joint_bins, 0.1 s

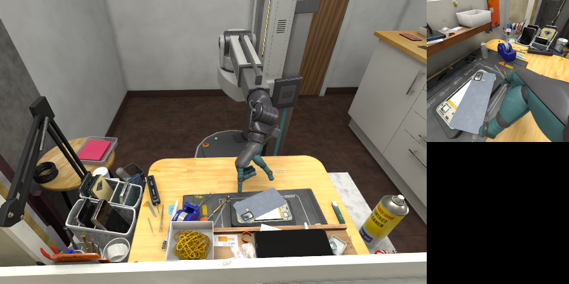R joints -79 87 133 -24 -53 99, 235 735 65, -20 56 -80, 98 6 -19, 65, tips 15 -10 122, 16 103 119, 6 37 87, -9 32 78, -19 32 71. Torso joints 556. Camera 505 1200 683, -20 -74 -64, -96 27 0

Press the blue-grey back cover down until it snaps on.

128 127 129 123 132 118 179 128 128 128 128 128 128 128 128 128 128 128 128 128 128 128 128
